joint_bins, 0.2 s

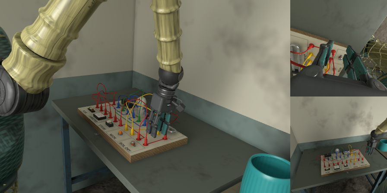R joints 169 33 -27 131 148 33 109, 452 -475 131, -2 15 -99, -91 41 8, 41. Torso joints 574. Base. Camera -362 -818 566, 85 42 -33, 46 -89 5

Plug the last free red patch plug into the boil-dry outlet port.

129 102 122 124 142 147 113 183 128 128 128 128
